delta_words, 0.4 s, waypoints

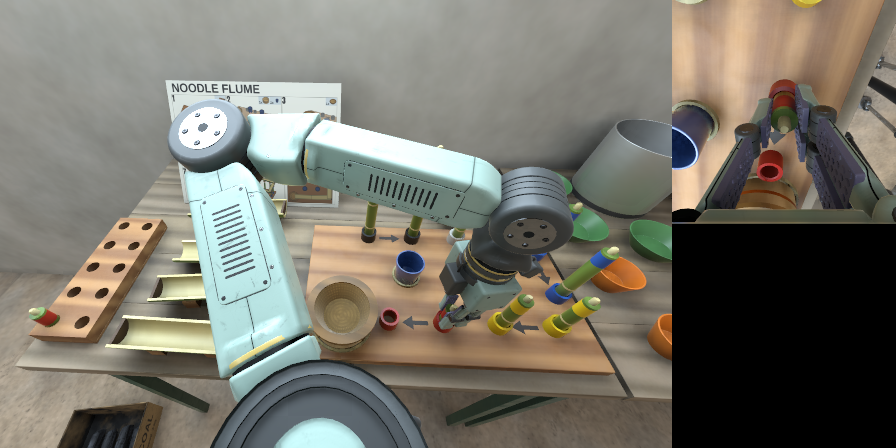R 197 446 200, 0 100 0, 14 0 -99, 19. Base. Head -8 48. Camera 518, 0 74 67, 100 0 0

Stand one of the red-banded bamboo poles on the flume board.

R down 1 tipaway 0 open 21 B500500500
